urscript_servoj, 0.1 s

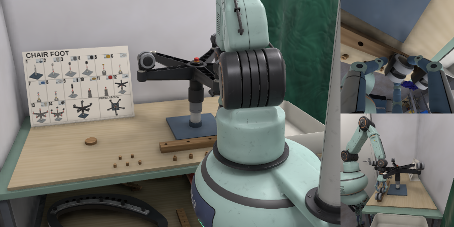R joints 106 42 122 -11 20 85, -169 -377 75, -14 7 -99, -99 2 14, 51, tips 0 -33 147, 30 17 147, -30 17 147. Torso joints 310. Base. Camera 294 576 581, -21 -89 -40, -97 24 -2
servoj([1.8579, 0.7248, 2.1288, -0.1926, 0.3492, 1.4873])
rq_move(163)
set_thumb([0.000, -0.033, 0.147])
set_index([0.030, 0.017, 0.147])
set_middle([-0.030, 0.017, 0.147])
set_torso([0.310])
set_base([0.000, 0.000, 0.0000])

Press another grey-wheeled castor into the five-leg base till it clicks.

rq_move(173)
set_thumb([0.000, -0.028, 0.147])
set_index([0.030, 0.018, 0.147])
set_middle([-0.029, 0.017, 0.147])
